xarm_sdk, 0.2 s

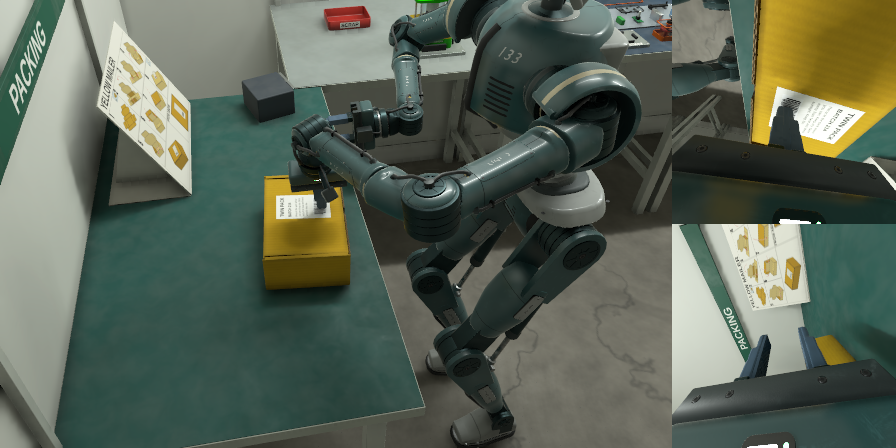R 419 -206 926, 99 -6 -9, -9 1 -100, 40. L 460 16 904, -10 -23 -97, 99 -11 -7, 0. Base. Camera 607 987 1737, -13 -73 -67, -98 19 -1
right.set_servo_cartesian([419.0, -205.8, 926.1, -95.0, 0.3, -93.6])
right.set_gripper_position(309)
left.set_servo_cartesian([459.7, 15.6, 903.6, -175.6, 13.9, 85.0])
left.set_gripper_position(0)
base.move(0.0, 0.0, 0.0)

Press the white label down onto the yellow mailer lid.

right.set_servo_cartesian([418.8, -205.7, 926.4, -94.9, 0.3, -93.6])
left.set_servo_cartesian([463.9, 27.7, 939.6, -175.2, 13.8, 85.1])
left.set_gripper_position(116)
